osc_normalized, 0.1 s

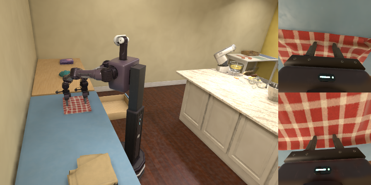R 488 36 821, 0 -1 -100, 75 -66 0, 54. L 609 176 817, 0 0 -100, 76 -65 0, 54. Base. Camera -808 1471 1846, 38 -82 -42, -89 -45 8

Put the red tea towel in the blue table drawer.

[0.001, 0.000, -0.010, 0.000, 0.000, 0.000, 0.02, 0.000, 0.000, -0.012, 0.000, 0.000, 0.000, 0.02, 0.000, 0.000, 0.000]
